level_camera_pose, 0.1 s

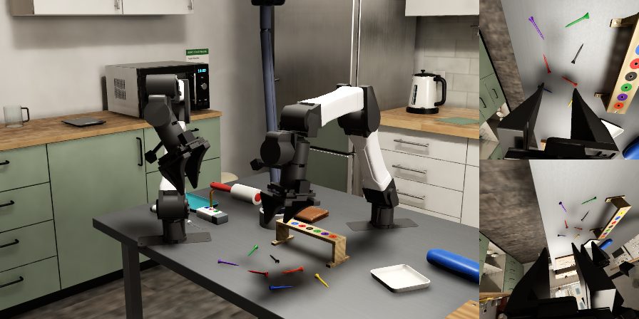R -130 381 1252, 48 85 -23, 60 -13 79, 42. L 80 451 1218, -13 99 -10, 86 16 48, 50. Camera 577, 0 24 97, 100 1 0
R467595563548585477560487579042 L520613554487599490586516548050

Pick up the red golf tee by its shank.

R468595563549584477559488580042 L512616550488599491574515566050
